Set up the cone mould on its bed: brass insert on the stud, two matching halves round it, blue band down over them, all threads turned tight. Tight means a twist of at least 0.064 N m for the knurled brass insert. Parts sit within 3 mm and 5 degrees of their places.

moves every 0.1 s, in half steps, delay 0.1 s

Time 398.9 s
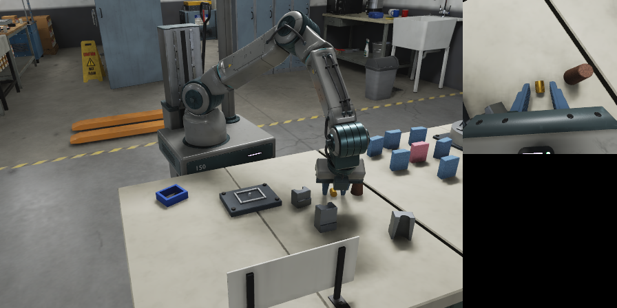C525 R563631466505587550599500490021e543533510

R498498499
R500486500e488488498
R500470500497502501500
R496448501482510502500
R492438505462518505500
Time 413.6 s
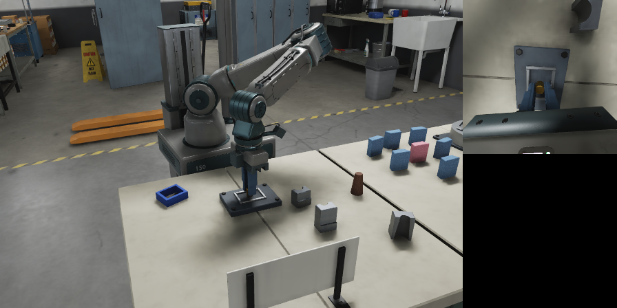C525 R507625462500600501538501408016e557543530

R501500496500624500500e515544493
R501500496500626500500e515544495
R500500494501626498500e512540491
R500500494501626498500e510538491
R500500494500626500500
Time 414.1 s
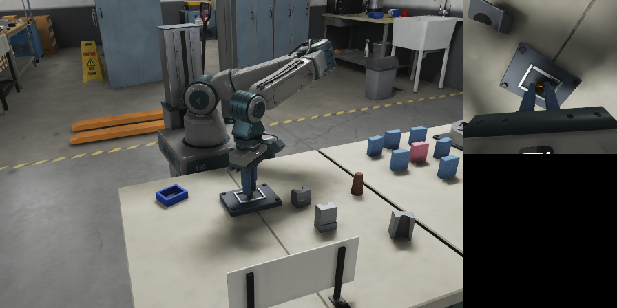C525 R507625462501600501435501424016e562554529

R498500493500626500500e507534492
R498500493500626500500e507536492
R498500495500628500500e507538492
R496500494500628500500e507534494
R496500494500626500500e505530493
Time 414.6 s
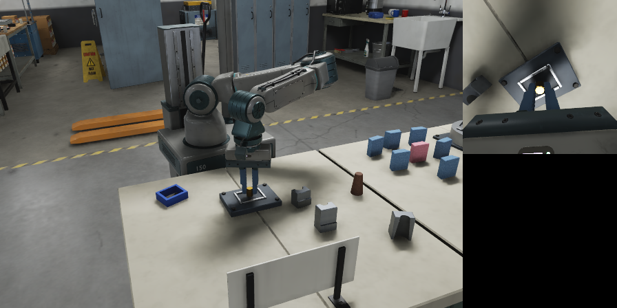C525 R507625462501600501403501525016e564563528

R495500496500626500500e503530492
R495500496499626502500e505532498
R495500496499628502500e506532500
R494500498499628502500e503532497
R494500498499628502500
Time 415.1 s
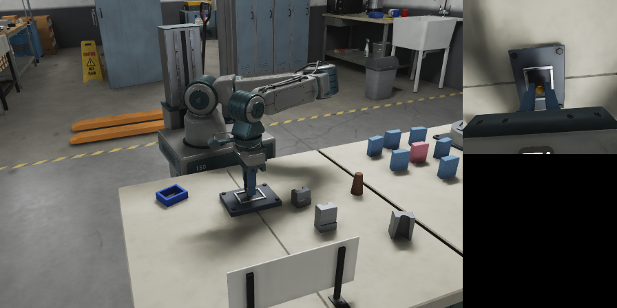C525 R507625462501600500479500598016e565570527

R494500498501626503500e504528499
R496500499502626501500e503530497
R496500501502626501500
R496500501502628501500e501494503
R497500501502628501500
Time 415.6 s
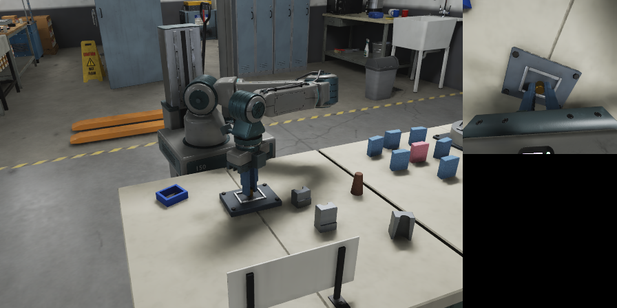C525 R507625462501600500579500562016e566577527

R498500499502626501500
R498500499502626501500e503518499
R498500499502618501500
R498500499502578501500e501518496
hold
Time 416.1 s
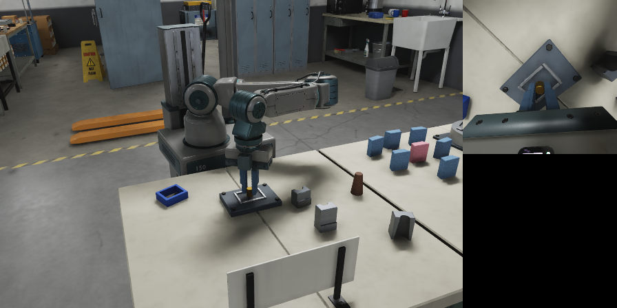C525 R507625462500600500591500458016e566578527

R498500499500506500500
hold
R498500499500492500518
R500500500500450500500
R500500500500404500500e501484504
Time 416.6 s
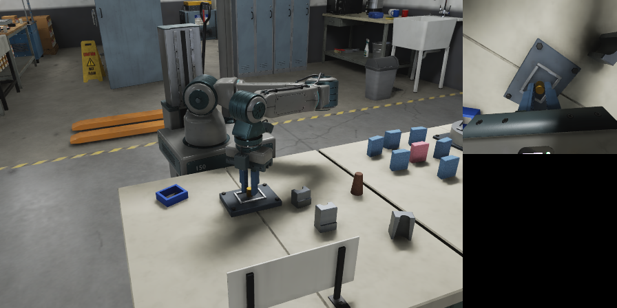C525 R507625462500600500585500447033e566579526

R500500500497380501500
R500500500497376501500e498478506
R500498500500374500500e499476504
R500500500500374500500e497478501
R501500498498374499500
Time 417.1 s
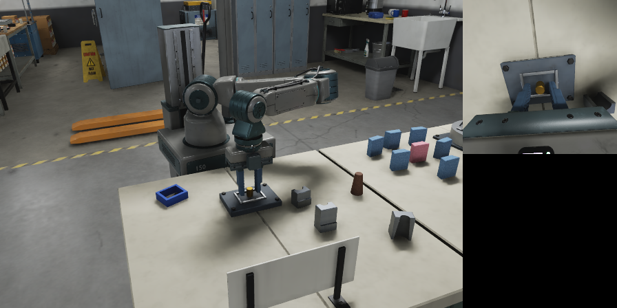C525 R507625462500600500591501541034e565573528

R500500500498374499500e498472506
R500498500500374500500
R500500500499374502500e495474502
R500498500498374499500e495472502
R500500500498374499500
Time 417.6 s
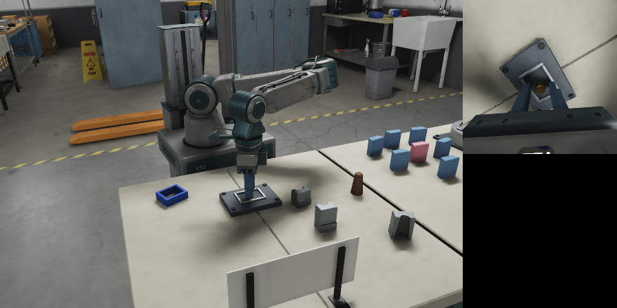C525 R507625462500600499503501600034e564565529

R500500500500374500500e493466502
R500500500499374502500e491468501
R500500500497374501500e489468500
R500498500498374499500e489466500
R497500501500374500500
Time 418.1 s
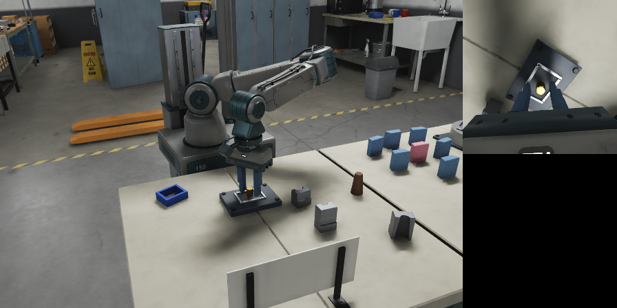C525 R507625462501600499412501547034e563557529

R498500499499374502500e485462499
R500500500500374500500e487462502
R500498500498374499500e486462503
R500498500498374499500
R500500500497374501500e480458503
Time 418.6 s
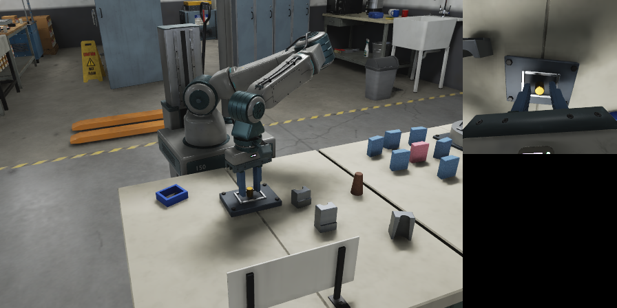C525 R507625462501600501419501441034e559547529

R500500500499374502500e480460501
R500500500499374502500e477458500
R501498498498374499500e473452499
R498498499498382499500
R500500500500424500500e481472499
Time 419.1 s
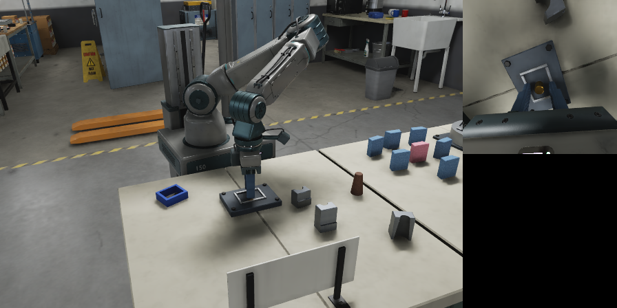C525 R507625462500600501517501402034e553536530

R500500500500468500500
hold
hold
R500500500500550500476e516522502
R500500500500600500500e527542501
